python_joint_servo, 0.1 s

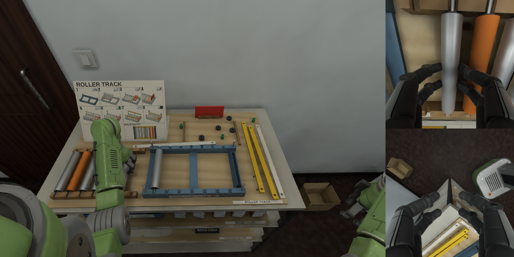R joints 32 -15 88 36 126 140 -54, 444 -426 1023, 0 0 -100, -85 53 0, 34, tips 18 -25 147, 18 24 146, -18 24 146, -18 -24 146. L joints 29 -1 42 67 128 137 24, 461 412 921, 0 1 -100, -27 96 1, 24, tips 18 20 146, 18 -20 146, -18 -20 146, -18 19 146. Torso joints 800. Base. Head 14 47. Camera 110 18 1647, 66 17 -73, 24 -97 0
right.servo_j([0.561, -0.259, 1.540, 0.621, 2.197, 2.449, -0.951])
right.gripper.move(0.034)
right.move_thumb(0.018, -0.025, 0.147)
right.move_index(0.018, 0.024, 0.146)
right.move_middle(-0.018, 0.024, 0.146)
right.move_ring(-0.018, -0.024, 0.146)
left.servo_j([0.512, -0.021, 0.727, 1.173, 2.235, 2.387, 0.427])
left.gripper.move(0.024)
left.move_thumb(0.018, 0.020, 0.146)
left.move_index(0.018, -0.020, 0.146)
left.move_middle(-0.018, -0.020, 0.146)
left.move_ring(-0.018, 0.019, 0.146)
torso.move(0.800)
base.move(0.000, 0.000, 0.000)
head.move(0.244, 0.822)

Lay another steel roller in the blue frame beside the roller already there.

right.servo_j([0.560, -0.259, 1.541, 0.621, 2.196, 2.450, -0.951])
right.move_index(0.018, 0.025, 0.146)
right.move_middle(-0.018, 0.025, 0.146)
right.move_ring(-0.018, -0.025, 0.146)
left.servo_j([0.515, -0.020, 0.727, 1.169, 2.237, 2.392, 0.423])
left.gripper.move(0.009)
left.move_thumb(0.018, -0.011, 0.129)
left.move_index(0.018, 0.025, 0.117)
left.move_middle(-0.018, 0.023, 0.118)
left.move_ring(-0.018, -0.025, 0.118)
